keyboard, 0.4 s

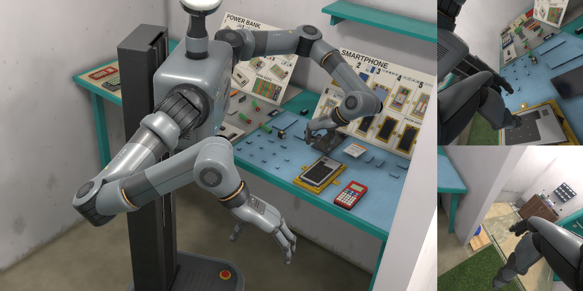R 105 772 751, 0 100 0, 97 0 -25, 96, tips 17 -13 122, 29 106 123, 6 107 125, -18 107 121. L 345 921 1346, 0 100 0, 90 0 -44, 33, tips 17 -12 124, 27 -80 125, 6 -44 75, -13 -40 67. Base. Camera 1026, 1 57 82, 100 -2 0

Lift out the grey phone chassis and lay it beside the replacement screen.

B 21 -1 -4.6
